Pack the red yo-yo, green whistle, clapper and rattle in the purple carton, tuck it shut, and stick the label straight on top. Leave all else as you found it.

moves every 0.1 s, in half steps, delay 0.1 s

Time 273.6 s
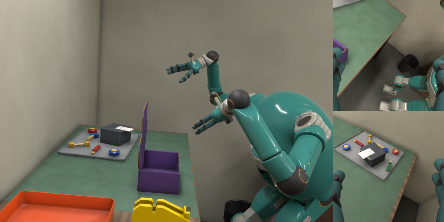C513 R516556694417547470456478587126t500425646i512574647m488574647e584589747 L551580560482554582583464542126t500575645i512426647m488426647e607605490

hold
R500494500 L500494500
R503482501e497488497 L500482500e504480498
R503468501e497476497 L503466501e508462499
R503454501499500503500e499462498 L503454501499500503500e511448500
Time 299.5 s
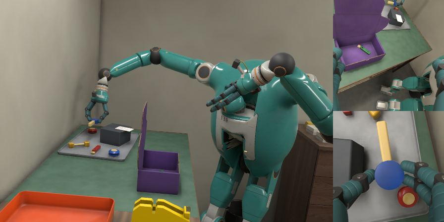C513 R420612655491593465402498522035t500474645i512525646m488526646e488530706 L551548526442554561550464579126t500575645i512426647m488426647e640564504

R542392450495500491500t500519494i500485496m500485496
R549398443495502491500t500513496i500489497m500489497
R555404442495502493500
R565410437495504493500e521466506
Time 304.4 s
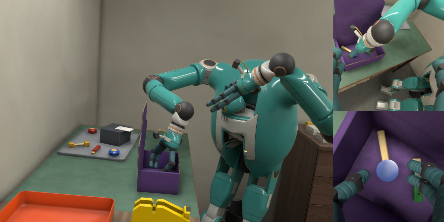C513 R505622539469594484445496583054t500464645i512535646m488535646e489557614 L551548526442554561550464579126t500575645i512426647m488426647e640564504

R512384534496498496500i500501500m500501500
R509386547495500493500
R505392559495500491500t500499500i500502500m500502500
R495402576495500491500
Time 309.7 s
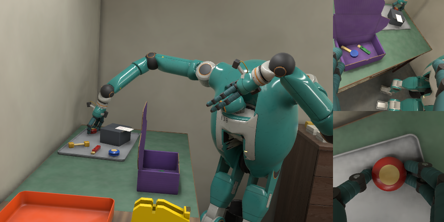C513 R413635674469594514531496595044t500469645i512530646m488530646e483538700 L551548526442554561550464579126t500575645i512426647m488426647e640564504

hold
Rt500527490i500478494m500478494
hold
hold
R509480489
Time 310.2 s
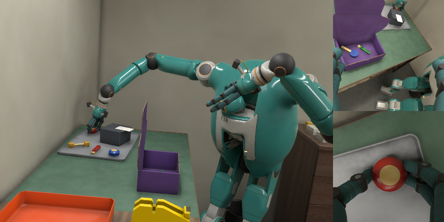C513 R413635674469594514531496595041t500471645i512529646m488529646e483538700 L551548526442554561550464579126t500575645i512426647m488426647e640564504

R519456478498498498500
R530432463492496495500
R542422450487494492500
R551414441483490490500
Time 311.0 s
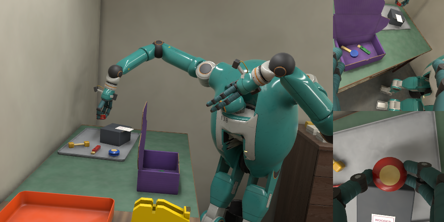C513 R428608655477597496522509597041t500471645i512529646m488529646e491521706 L551548526442554562550464579126t500575645i512426647m488426647e640564504

R561418426477486489500
R563420425479484492500
R565420425481484494500
R565422427480484496500
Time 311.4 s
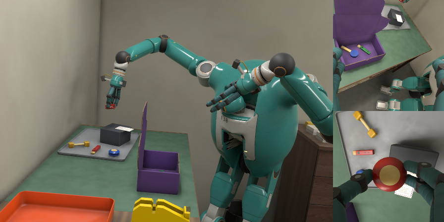C513 R442590639484596478512524596041t500471645i512529646m488529646e496514709 L551548526442554562550464579126t500575645i512426647m488426647e640564504

R567426425482484498500
R569428423484484500500
R571430421486484500500
R573434422490484503500
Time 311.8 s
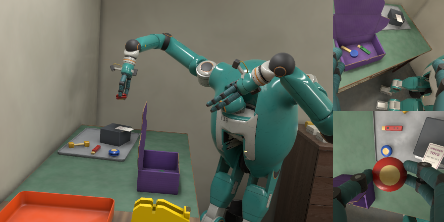C513 R457573623488593464502536593041t500471645i512529646m488529646e498512710 L551548526442554561550464579126t500575645i512426647m488426647e640564504

R575438420493484505500
R578446416495484506500
R578452412497484508500e435542430
R581464408501484510500e433540402
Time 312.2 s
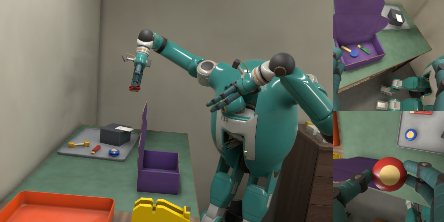C513 R473560605490590458489541591041t500471645i512529646m488529646e490518703 L551548526442554561550464579126t500575645i512426647m488426647e640564504

R583476407503484510500e437530376
R581502403507484511500
R574518400509484513500
R562542400511486513500
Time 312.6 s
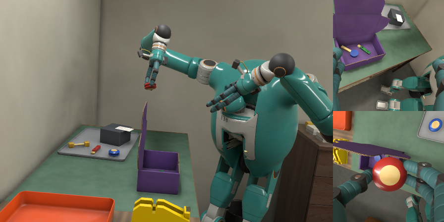C513 R491555586487590459475537589041t500471645i512529646m488529646e477525678 L551548526442554561550464579126t500575645i512426647m488426647e640564504

R551564403512486515500
R536580410514486516500
R526590416517486514500
R516600425517486514500
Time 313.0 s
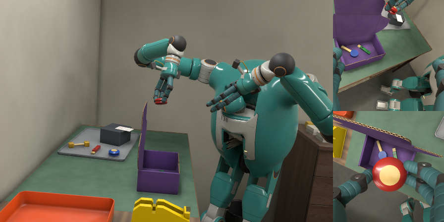C513 R502568565481592466461525589041t500471645i512529646m488529646e475532647 L551548526442554561550464579126t500575645i512426647m488426647e640564504

R510608431517486514500
R503614438519488514500
R500618444519488512500
R499620454515490510500
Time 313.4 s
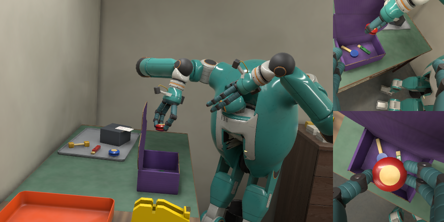C513 R505590550474594477451508587041t500471645i512529646m488529646e480541627 L551548526442554561550464579126t500575645i512426647m488426647e640564504

R496618461513492510500
R495612473507496507500
R496600481504498502500
R497584492
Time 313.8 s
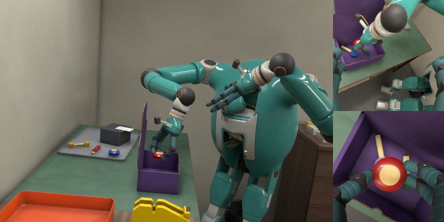C513 R505615542469594485446496584041t500471645i512529646m488529646e487553616 L551548526442554561550464579126t500575645i512426647m488426647e640564504

R496568496t500520494i500483496m500483496
R498540498t500507498i500494499m500494499
R500514500t500499500i500501500m500501500
Rt500498500i500502500m500502500
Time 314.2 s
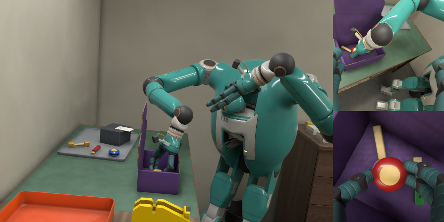C513 R505630540469594485446495584041t500471645i512529646m488530646e489561615 L551548526442554561550464579126t500575645i512426647m488426647e640564504

Rt500498500i500503500m500503500
Rt500497500i500504500m500504500
Rt500492500i500507500m500507500
hold
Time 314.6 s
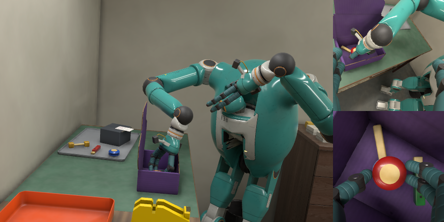C513 R505630540469594485446496584048t500468645i512532646m488533646e489561615 L551548526442554561550464579126t500575645i512426647m488426647e640564504

hold
hold
hold
hold
R500474500
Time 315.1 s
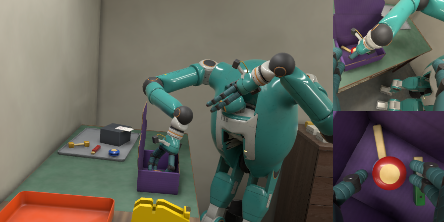C513 R505629540469594485446496584060t500460645i512538646m488538646e489561615 L551548526442554561550464579126t500575645i512426647m488426647e640564504

R502444500
R506418505
R509404511498498496500t500501500i500499500m500499500
R514390518497498494500
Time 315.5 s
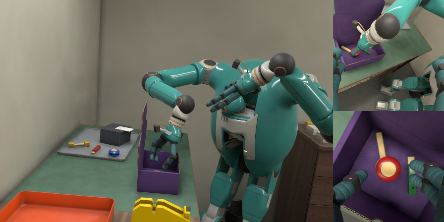C513 R506616541469594485445496584060t500460645i512538646m488538646e488555615 L551548526442554561550464579126t500575645i512426647m488426647e640564504

R517388530497498492500
R513392548499498492500t500505500i500497500m500497500
R505402565499498492500t500502500i500498500m500498500
R491418581499498492500t500506500i500495500m500495500
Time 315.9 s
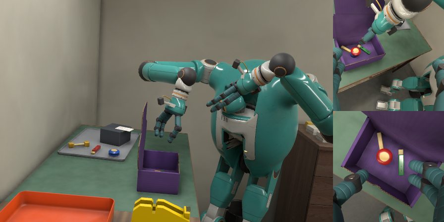C513 R508593549475595482444501583056t500463645i512536646m488537646e483543621 L551548526442554562550464579126t500575645i512426647m488426647e640564504

R475432594499498492500t500500501i500499500m500498500e465458595
R457450600499498492500t500503500i500497500m500497500
R440464600501500492500t500499500i500499500m500499500
R427484594503500492500
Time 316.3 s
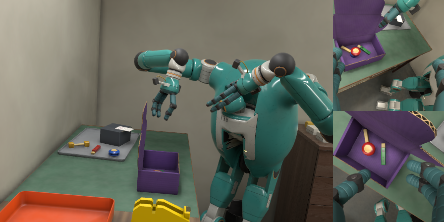C513 R501579569480596480443506582051t500466645i512534646m488534646e476535641 L551548526442554562550464579126t500575645i512426647m488426647e640564504

R416498587503500494500t500501500
R409512578502502496500t500501500
R403520572502504496500t500500501
R402528565504504498500t500504500i500497500m500497500
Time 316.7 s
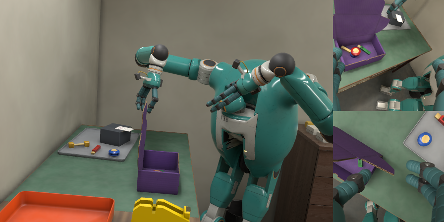C513 R483579587484597481444507582050t500466645i512533646m488533646e474533667 L551548526442554561550464579126t500575645i512426647m488426647e640564504

R401532559504504498500t500502500i500498500m500498500
R397538555504504500500t500506498i500495499m500495499
R396542551506504501500t500501500i500498500m500498500
R396544547506506503500t500503500i500498500m500498500
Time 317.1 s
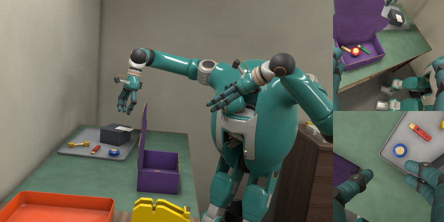C513 R461587599485598484446505584043t500470645i512530646m488530646e477532682 L551548526442554561550464579126t500575645i512426647m488426647e640564504

R398546545506506503500t500499501i500500501m500501501e503508512
R397548543506506503500m500499500e500510502
R399548539506506503500t500500501m500499500
R399550537506506505500t500504499i500497499m500497499
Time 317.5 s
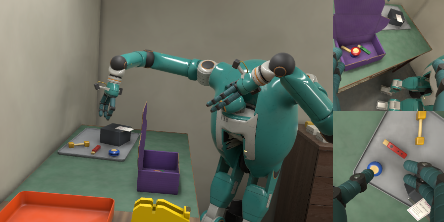C513 R438597608484598489450501586043t500470646i512530647m488530647e477535684 L551548526442554561550464579126t500575645i512426647m488426647e640564504

R401556535506506505500t500501500i500499500m500500501
R408554532504506504500i500498500m500499500
R418552529504506504500t500499500
R435548521
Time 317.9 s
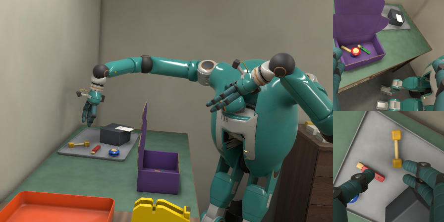C513 R418609616481598493453497588040t500471646i512528647m488529647e475541679 L551548526442554561550464579126t500575645i512426647m488426647e640564504

R452540513502502502500
R473524507
R492508501
hold
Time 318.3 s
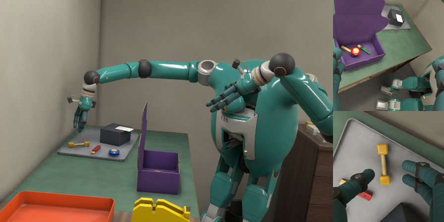C513 R409616619480598494455496589040t500471645i512527647m488528646e474547673 L551548526442554561550464579126t500575645i512426647m488426647e640564504

hold
R505538494500498500500t500502500i500498500m500497500
R509574489500496500500t500505499i500496499
R507580491t500503500i500497500
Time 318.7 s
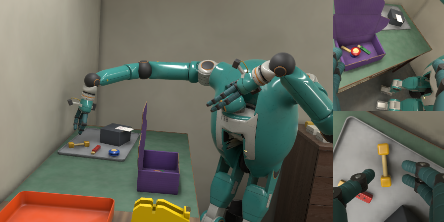C513 R410621618480598494454496589038t500472645i512527647m488527646e474548673 L551548526442554561550464579126t500575645i512426647m488426647e640564504

R501560494t500505499i500496499m500497499
R498544498t500512497i500490498m500490498
R498532500t500501500i500499500m500499500
R500516500t500509498i500493499m500493499
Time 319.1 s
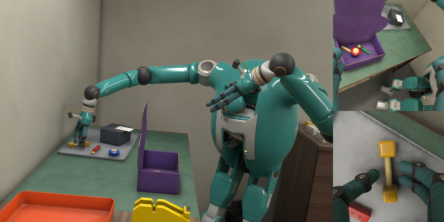C513 R410634617480598494453496588022t500481643i512520645m488521645e474555670 L551548526442554561550464579126t500575645i512426647m488426647e640564504

Rt500496502i500502501m500501501
Ri500502501m500501501
Rt500500502i500499501m500499501
Ri500496501m500497501
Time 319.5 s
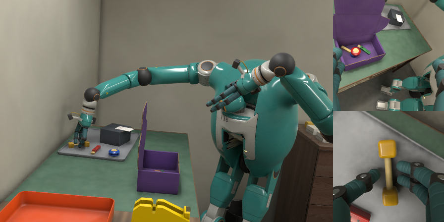C513 R410635617480598494453496588024t500479645i512520646m488521646e474556670 L551548526442554561550464579126t500575645i512426647m488426647e640564504

Rt500504500m500496500
Rt500505500i500495500m500495500
Rt500505500i500494500m500495500
Rt500505500i500494500m500495500
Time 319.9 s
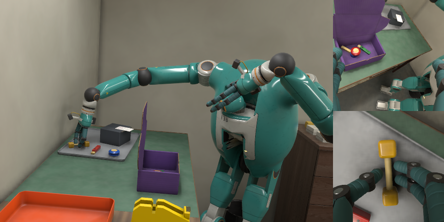C513 R410635617480598494453496588014t500484645i512515647m488516647e474556670 L551548526442554561550464579126t500575645i512426647m488426647e640564504

Rt500505500i500494500m500495500
Rt500505500i500494500m500495500
Rt500501500i500498499m500499500
Rt500510495i500491496m500493497
Rt500520489i500484492m500485493
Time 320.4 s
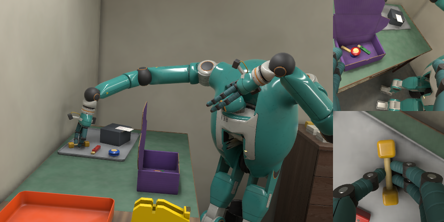C513 R410635617480598494453496588006t500488646i512511648m488512647e474556670 L551548526442554561550464579126t500575645i512426647m488426647e640564504

Rt500527484i500479489m500479490
Rt500525485m500480490
Ri500479490m500479490
hold
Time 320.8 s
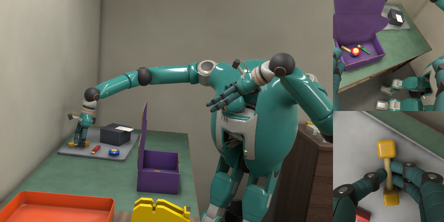C513 R410635617480598494453496588003t500490645i512509646m488511646e474556670 L551548526442554561550464579126t500575645i512426647m488426647e640564504

hold
R504476498
R511448493500498500500
R524420487498496502500
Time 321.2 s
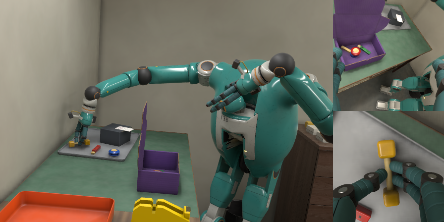C513 R411631616480598494453496588003t500490644i512509647m488511646e474555670 L551548526442554562550464579126t500575645i512426647m488426647e640564504

R536408480496492502500
R548398471496490502500
R556398464496490500500
R563398459496490500500
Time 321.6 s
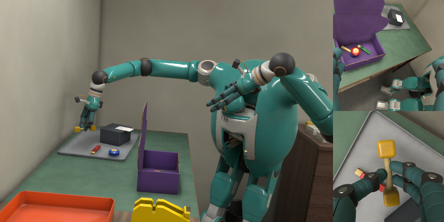C513 R419611611479597490448497585003t500490644i512509647m488511646e475545677 L551548526442554561550464579126t500575645i512426647m488426647e640564504

R569400457496490500500
R575406456496490500500
R578412454496490500500
R580416451496490500500
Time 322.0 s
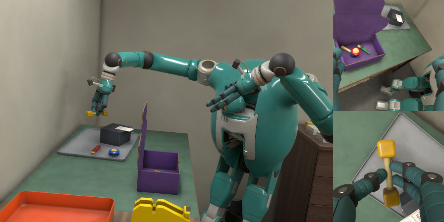C513 R435590602479597486442499581003t500490644i512509647m488511646e476536680 L551548526442554562550464579126t500575645i512426647m488426647e640564504

R584422449498490500500e498472480
R590428448498492500500t500515491
R594432448498492500500t500514492i500486493
R577450456500492500500t500494506i500502503m500501503
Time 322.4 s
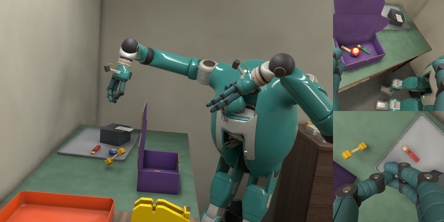C513 R453573591479596482436500577000t500500640i512502644m488503643e475530676 L551548526442554562550464579126t500575645i512426647m488426647e640564504

R539478478
R509496495t500494503i500502501m500503501
Rt500508496i500491496m500492496
Rm500491496
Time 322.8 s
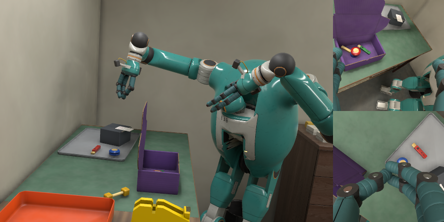C513 R461568587479596482434500575000t500496644i512504646m488505646e475529671 L551548526442554561550464579126t500575645i512426647m488426647e640564504

Rt500502500i500496499m500496499
R500500500t500498501i500499500m500499500
R500500500i500499500m500499500
Ri500499499m500499499
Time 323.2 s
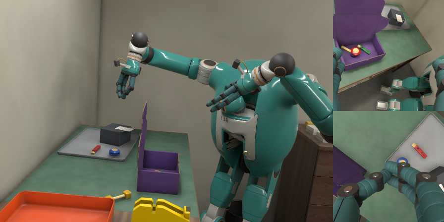C513 R461568587480596482434500575000t500496644i512503646m488504646e475529671 L551548526442554561550464579126t500575645i512426647m488426647e640564504

Rt500499500
hold
Rm500499500
hold
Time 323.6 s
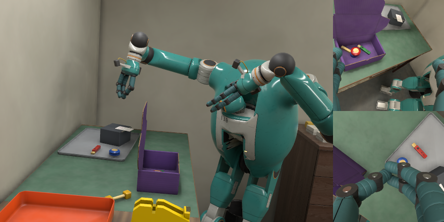C513 R461568587480596482434500575000t500496643i512503646m488504646e475529671 L551548526442554561550464579126t500575645i512426647m488426647e640564504

Ri500500499
Ri500500499
Ri500499500 B500501499
Ri500499500 B501502497
B502505493
B502508489
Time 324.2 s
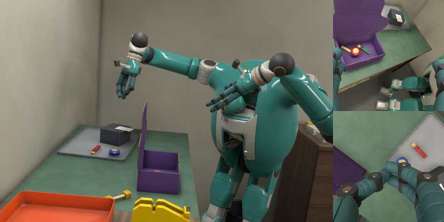C513 R461568588480596482434500575000t500496643i512503646m488504646e475529671 L551548526443554562550464578126t500575645i512426647m488426647e640564504

Ri500500499 B503511485
Ri500500499 B504514482
Rt500499500i500500499 B505516479
Ri500500501 B506519475
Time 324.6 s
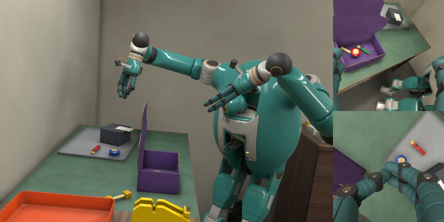C513 R462568590479596483437500578000t500496643i512503646m488504646e480529673 L549548524445554564554464576126t500575645i512426647m488426647e637564498

B507521472
B508524469
B508526466
Ri500500499 B509527463
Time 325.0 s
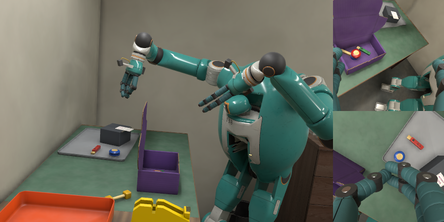C513 R464568593477596485444500583000t500495643i512503646m488504646e488529675 L545548521451554568560464572126t500575645i512426647m488426647e631564488

B510529461
B511531458
B511533456
B511535454
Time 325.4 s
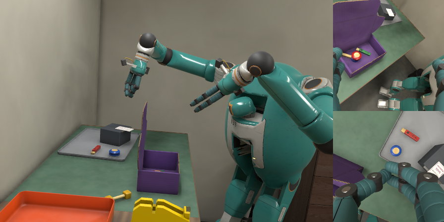C513 R468568599476596487454500589000t500495643i512503646m488504646e501529676 L539548517459554574568464564126t500575645i512426647m488426647e621564474

B512536452
B513537450
B513538449
B513538449
